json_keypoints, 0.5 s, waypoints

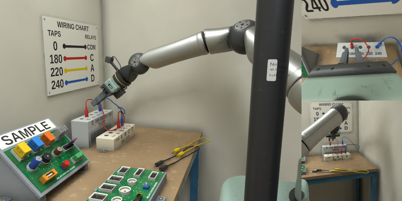R 354 699 160, -6 76 -65, 100 7 0, 19. Base. Camera -525 201 343, 94 30 -18, 30 -95 0
{"arm": {"points": [361.4, 607.4, 237.4, 334.8, 697.2, 159.9, 374.2, 700.2, 159.8]}, "base": [0.0, 0.0, 0.000]}

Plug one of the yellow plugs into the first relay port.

{"arm": {"points": [367.3, 526.9, 281.8, 339.3, 612.3, 199.5, 376.3, 599.7, 184.6]}, "base": [0.2, 0.0, 0.000]}
